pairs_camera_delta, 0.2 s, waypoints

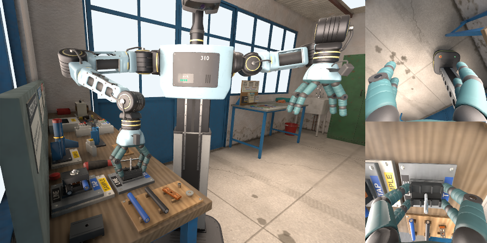R -171 156 594, -4 99 10, 79 -3 62, 57, tips 19 -36 131, 19 37 131, -19 36 131, -19 -37 131. L 399 -35 542, -3 97 22, -100 -4 4, 112, tips 19 66 131, 19 -66 131, -19 -66 131, -19 66 131. Base. Camera 327, 3 -97 -22

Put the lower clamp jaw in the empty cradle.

R: position x=+0 y=+6 z=-2 rotation rx=+6.6 ry=+0.2 rz=+0.0 grip=-15 thumb thumb_x=+0 thumb_y=+11 thumb_z=-1 index index_x=+0 index_y=-17 index_z=-3 middle middle_x=+0 middle_y=-17 middle_z=-3 ring ring_x=+0 ring_y=+17 ring_z=-3 | L: position x=+0 y=+0 z=+0 rotation rx=-0.1 ry=+0.0 rz=+0.0 | base forward=+0 left=+0 turn_left=+0.0
